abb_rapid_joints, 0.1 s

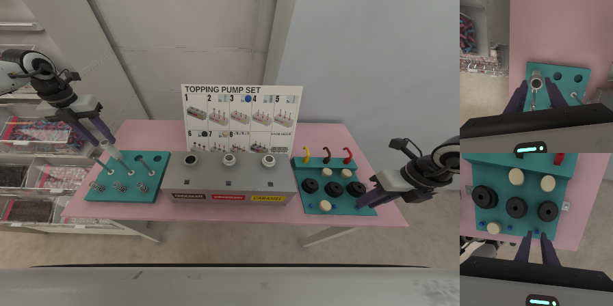R joints 83 92 -101 119 -98 74 -151, 320 -436 30, 0 0 -100, -2 -100 0, 23. L joints 94 59 -100 71 -86 85 -155, 522 460 102, 0 0 -100, 23 -97 0, 46. Torso joints 355. Base. Head 0 52. Camera 145 0 515, 61 0 -79, 0 -100 0
T_ROB_R: MoveAbsJ [82.9,92.5,-100.9,118.8,-98.5,74.2,-151.2], vmax, fine, tool0;
T_ROB_R: g_MoveTo 23.0;
T_ROB_L: MoveAbsJ [94.0,59.5,-99.6,71.0,-86.2,84.7,-155.5], vmax, fine, tool0;
T_ROB_L: g_MoveTo 45.9;
Set_torso [355.3];
Set_base [0.0,0.0,0.0];
Set_head [0.0,52.1];

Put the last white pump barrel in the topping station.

T_ROB_L: MoveAbsJ [93.7,59.6,-99.6,71.2,-86.3,84.4,-155.5], vmax, fine, tool0;
Set_head [0.1,52.1];
